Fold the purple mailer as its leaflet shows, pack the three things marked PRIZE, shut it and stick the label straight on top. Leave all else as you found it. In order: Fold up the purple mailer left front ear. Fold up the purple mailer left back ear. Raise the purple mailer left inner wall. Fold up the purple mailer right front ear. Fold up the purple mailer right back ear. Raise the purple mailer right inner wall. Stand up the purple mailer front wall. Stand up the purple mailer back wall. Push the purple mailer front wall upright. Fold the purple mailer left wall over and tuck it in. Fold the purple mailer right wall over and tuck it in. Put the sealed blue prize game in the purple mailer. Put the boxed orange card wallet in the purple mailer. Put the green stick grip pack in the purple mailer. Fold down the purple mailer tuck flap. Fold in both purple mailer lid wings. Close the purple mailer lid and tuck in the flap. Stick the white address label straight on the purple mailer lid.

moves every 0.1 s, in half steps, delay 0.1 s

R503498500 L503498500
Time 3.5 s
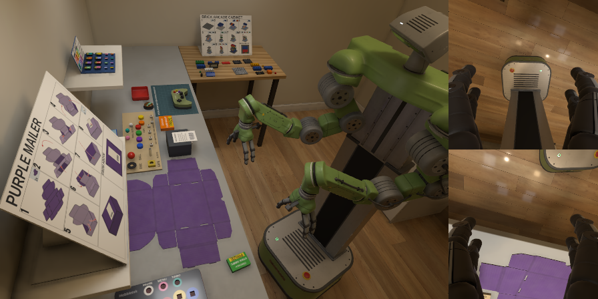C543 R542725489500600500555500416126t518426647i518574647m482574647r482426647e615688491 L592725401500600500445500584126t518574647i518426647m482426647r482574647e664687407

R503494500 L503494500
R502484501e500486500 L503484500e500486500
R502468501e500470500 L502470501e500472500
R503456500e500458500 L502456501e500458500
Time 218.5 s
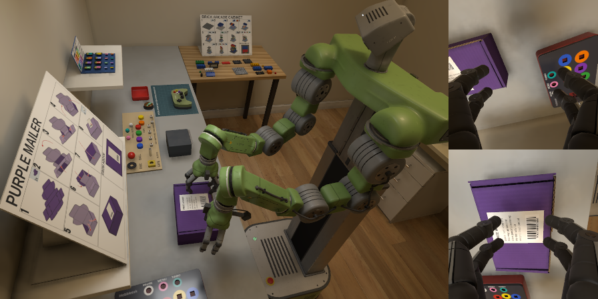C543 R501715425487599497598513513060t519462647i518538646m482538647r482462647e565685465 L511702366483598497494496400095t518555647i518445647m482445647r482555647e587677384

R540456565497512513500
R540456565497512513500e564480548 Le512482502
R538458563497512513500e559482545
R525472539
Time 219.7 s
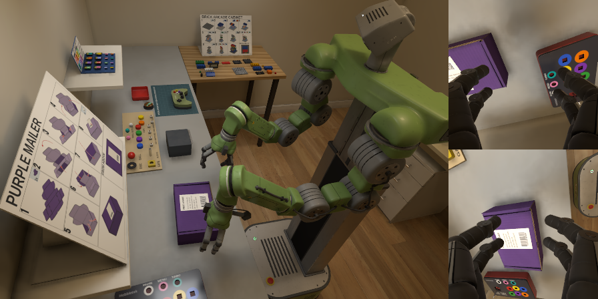C543 R511703442475597496597525501060t519462647i518538646m482538647r482462647e583683479 L511701366483598497494495400095t518555647i518445647m482445647r482555647e587677384

hold
hold
hold
hold
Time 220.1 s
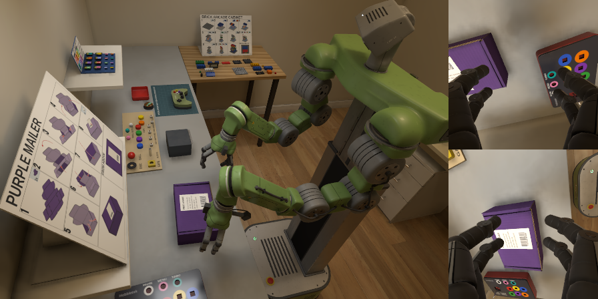C543 R511703442475597496597525501060t519462647i518538646m482538647r482462647e583683479 L510702366483598497494495400095t518555647i518445647m482445647r482555647e587677384

hold
hold
hold
hold
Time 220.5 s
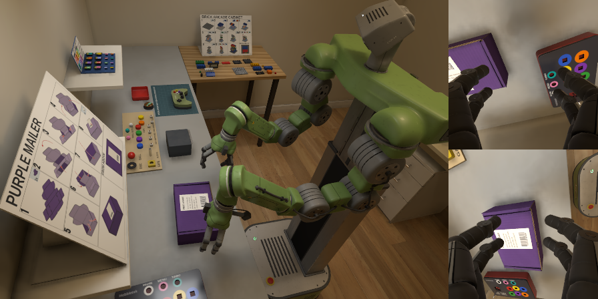C543 R511703442475597496597525501060t519462647i518538646m482538647r482462647e583683479 L510702366483598497494495400095t518555647i518445647m482445647r482555647e587677384

done
